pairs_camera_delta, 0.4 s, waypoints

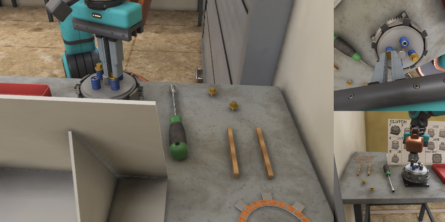R -99 -78 548, 0 79 61, -89 -28 36, 9. Camera 391, 0 -79 -61

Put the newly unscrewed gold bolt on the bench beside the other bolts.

position x=+0 y=-1 z=-1 rotation rx=+0.2 ry=-30.3 rz=-23.3 grip=-9
